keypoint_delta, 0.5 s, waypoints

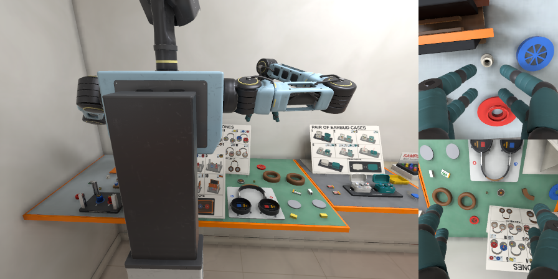R 243 211 861, 0 100 0, -100 0 2, 112, tips 19 -66 131, 19 66 131, -19 66 131, -19 -66 131. L -332 541 1043, 0 100 0, -99 0 16, 28, tips 19 22 131, 19 -22 131, -19 -22 131, -19 22 131. Base. Camera 590, 0 35 94, 100 0 0

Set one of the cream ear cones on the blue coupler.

R500500500500500500500500500i500500500 L502531500494500502503501501t500500500i500500500m500500500r500500500 B500500500
